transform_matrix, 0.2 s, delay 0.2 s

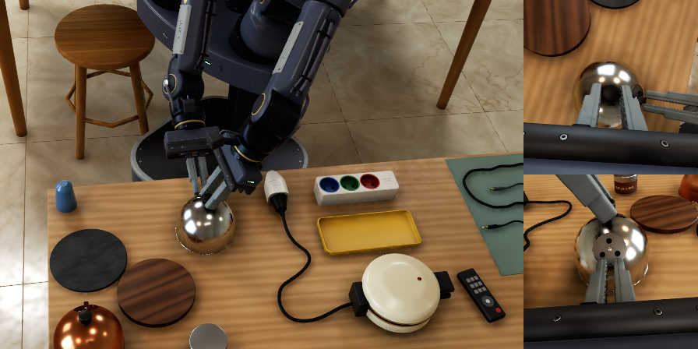R 515 356 57, 54 74 -39, 81 -59 0, 7. L 550 411 103, 43 -25 -87, -50 -87 0, 21. Camera 1236 963 1161, -56 -36 -74, -63 77 10
right matrix: 0.233 0.808 0.542 0.515 0.313 -0.590 0.745 0.356 0.921 -0.004 -0.390 0.057; gripper: 0.007
left matrix: 0.752 -0.500 0.431 0.550 -0.431 -0.866 -0.253 0.411 0.499 0.005 -0.866 0.103; gripper: 0.021

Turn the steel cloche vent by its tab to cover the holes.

right matrix: 0.126 0.859 0.496 0.517 0.383 -0.504 0.774 0.355 0.915 0.093 -0.392 0.057; gripper: 0.000
left matrix: 0.752 -0.499 0.430 0.550 -0.430 -0.866 -0.253 0.411 0.499 0.006 -0.867 0.103; gripper: 0.000
